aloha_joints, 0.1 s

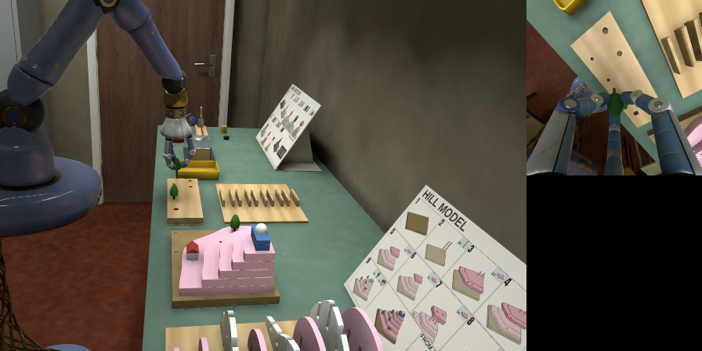R joints -5 29 28 115 -22 39 112, 434 192 121, 4 0 -100, 42 -91 1, 19, tips 0 -16 146, 16 9 146, -16 9 146. Torso joints 597. Base. Camera 389 -1132 617, 22 90 -36, 98 -20 9
[-0.084, 0.503, 0.481, 2.012, -0.391, 0.678, 1.953, 0.14, 0.000, -0.016, 0.146, 0.016, 0.009, 0.146, -0.016, 0.009, 0.146, 0.597, 0.000, 0.000, 0.000]

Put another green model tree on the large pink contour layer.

[-0.004, 0.405, 0.461, 2.077, -0.409, 0.585, 1.887, 0.03, 0.000, -0.006, 0.141, 0.003, 0.002, 0.139, -0.004, 0.003, 0.140, 0.597, 0.000, 0.000, 0.000]
